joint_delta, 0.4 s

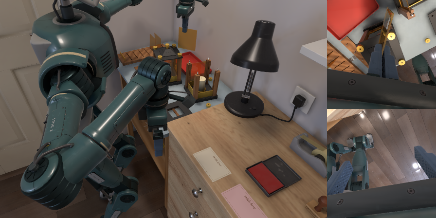R joints 111 92 -86 135 -73 108 -134, 269 -349 1075, 0 -1 -100, 0 -100 1, 110. L joints 93 55 -75 93 92 -108 8, 479 315 1081, 0 1 -100, -50 -87 -1, 2. Torso joints 409. Base. Camera 231 -821 1597, 9 74 -67, 99 -13 0

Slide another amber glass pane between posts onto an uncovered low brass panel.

R502499502499503503501500 L534370454476529527215498 T498 B500500500
